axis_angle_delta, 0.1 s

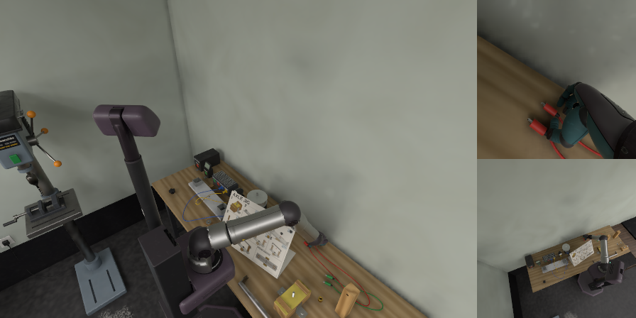R 677 -122 0, 0 17 -99, 100 3 0, 14, tips 17 27 107, 17 67 108, 6 44 74, -10 40 66, -22 39 60. Base. Camera -186 -572 1229, 50 65 -57, 78 -62 -3

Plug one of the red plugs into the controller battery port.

position: 0.2 1.2 -0.5; rotation: 0.50 -0.67 -0.55 0.1; gripper: 1.4; thumb: 0.0 0.0 0.0; index: -0.1 0.0 0.0; middle: 0.0 0.0 -0.1; ring: 0.0 0.0 0.0; little: 0.1 0.0 0.0
base: 0.0 0.0 0.0
